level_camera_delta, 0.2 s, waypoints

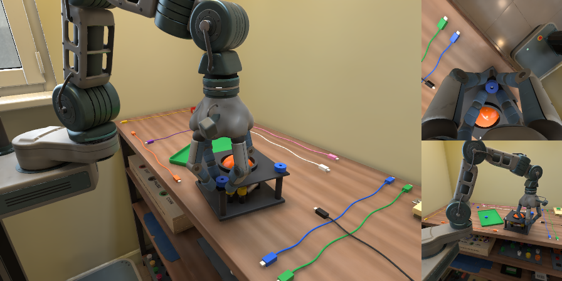R 14 249 415, 0 100 0, -53 0 85, 32, tips 0 -25 158, 25 0 158, 0 25 158, -25 0 157. Base. Camera 345, -1 38 92, 100 3 0

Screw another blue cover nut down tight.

R500500500500495500500t500500500i500500500m500500500r500500500
